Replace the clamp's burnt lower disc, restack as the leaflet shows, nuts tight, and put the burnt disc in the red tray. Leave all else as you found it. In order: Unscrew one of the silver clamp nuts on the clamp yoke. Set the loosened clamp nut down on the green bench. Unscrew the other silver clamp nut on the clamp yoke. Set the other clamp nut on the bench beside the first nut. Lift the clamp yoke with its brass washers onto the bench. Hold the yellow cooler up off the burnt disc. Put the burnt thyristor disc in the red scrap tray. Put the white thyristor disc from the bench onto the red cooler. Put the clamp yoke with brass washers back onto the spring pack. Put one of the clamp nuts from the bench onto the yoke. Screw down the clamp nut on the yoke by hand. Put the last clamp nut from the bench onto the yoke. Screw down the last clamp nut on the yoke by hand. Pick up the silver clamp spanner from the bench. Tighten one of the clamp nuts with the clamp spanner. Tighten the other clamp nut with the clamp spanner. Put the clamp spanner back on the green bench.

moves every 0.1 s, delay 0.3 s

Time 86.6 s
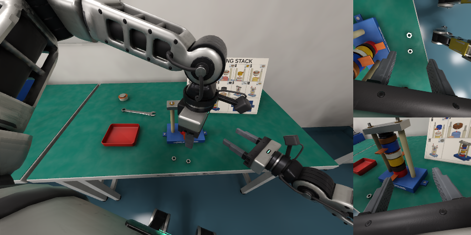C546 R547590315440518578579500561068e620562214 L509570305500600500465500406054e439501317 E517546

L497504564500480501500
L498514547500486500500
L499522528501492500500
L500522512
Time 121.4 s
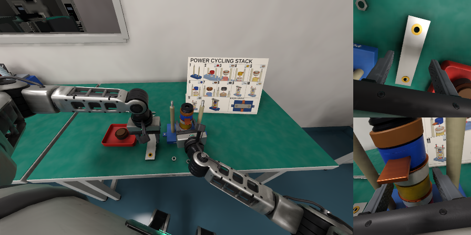C546 R507601340485517597599501516068e578593248 L468610320500600500400500495062e399543306 E517546

R515494469506498502500
R524489478513493505500
R532485486518487506500e544479474
R535484491516483505500e548469479
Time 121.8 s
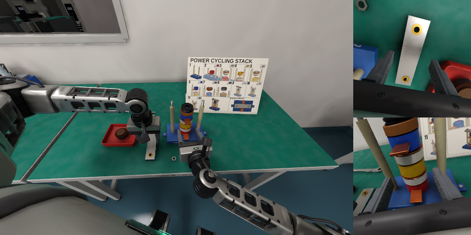C546 R511600325483515598599501517068e586593238 L468610320500600500400500495062e399543306 E517546

R534486492511480502500 L500500500
R533488491504479498500
R534492491497480495500
R538495491491485493500
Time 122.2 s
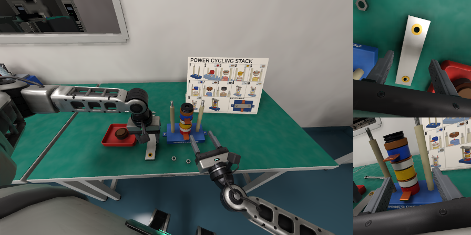C546 R524594319464492593593503536068e605582228 L468610320500600500400500495062e399543306 E517546

R541497491488489492500
R536499492488494492500
R527502495489499493500
R514502498493500496500
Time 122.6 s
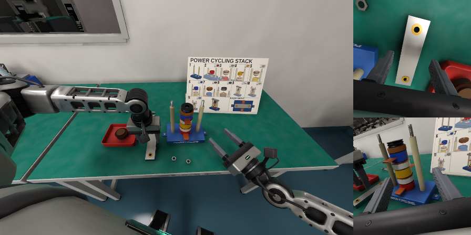C546 R540591315441502581581499559068e620560221 L468610320500600500400500495062e399543306 E517546

R505500499
hold
hold
hold
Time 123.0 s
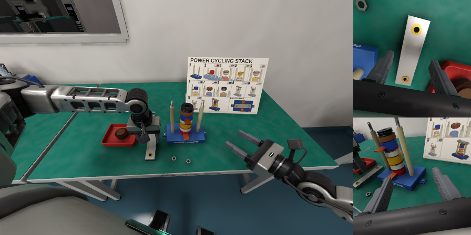C546 R550591313440517578579500561068e623552218 L468610320500600500400500495062e399543306 E517546

hold
R499500501
L501500501
R499500500
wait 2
